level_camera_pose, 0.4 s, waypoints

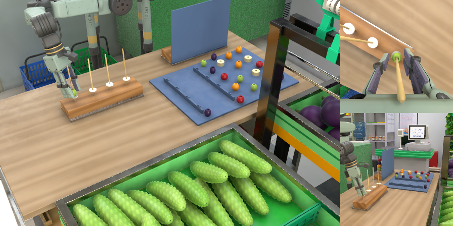R -355 837 1225, 25 96 -14, -47 -1 -88, 37. Base. Camera 934, -1 61 79, 100 1 0
R411709556525596486453499412037 B500500500

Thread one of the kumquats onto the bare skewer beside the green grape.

R415675557
